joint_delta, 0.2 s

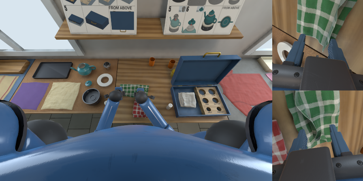R joints -37 -7 112 -20 -78 -54, 452 -31 54, 56 0 -83, 83 0 56, 50. L joints -19 -13 118 -11 -73 -71, 461 129 54, 56 0 -83, -83 0 -56, 50. Torso joints 692. Base. Head 0 63. Camera 93 0 798, 45 0 -89, 0 -100 0

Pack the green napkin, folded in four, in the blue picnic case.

R504509521521448484500 L503511520513441489500 B500500500
